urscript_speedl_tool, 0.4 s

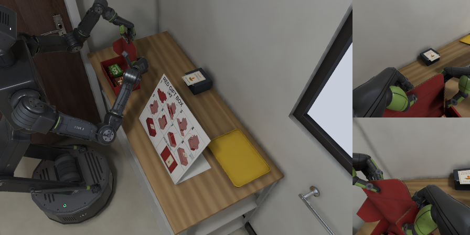R -196 1014 1156, -47 53 71, 83 -2 56, 34, tips 13 15 124, 21 64 126, 4 64 125, -13 64 121, -28 65 109. L -223 937 1230, 13 94 -31, -93 1 -37, 0, tips 15 -40 124, 19 -52 124, 4 -51 126, -12 -49 121, -27 -49 109. Base. Camera 1188, 2 79 61, 100 -3 0

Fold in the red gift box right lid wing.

speedl(in_tool([0.008, 0.020, 0.015, 0.00, 0.00, 0.00]), a=5) # right
rq_move(191) # right
set_thumb([0.000, 0.000, 0.000]) # right
set_index([0.000, -0.018, 0.000]) # right
set_middle([0.000, -0.016, 0.000]) # right
set_ring([0.000, -0.016, 0.000]) # right
set_little([0.000, -0.016, 0.000]) # right
speedl(in_tool([0.000, 0.000, 0.000, 0.00, 0.00, 0.00]), a=5) # left
rq_move(255) # left
set_thumb([0.000, 0.000, 0.000]) # left
set_index([0.000, 0.000, 0.000]) # left
set_middle([0.000, 0.000, 0.000]) # left
set_ring([0.000, 0.000, 0.000]) # left
set_little([0.000, 0.000, 0.000]) # left
set_base([0.000, 0.000, 0.000])
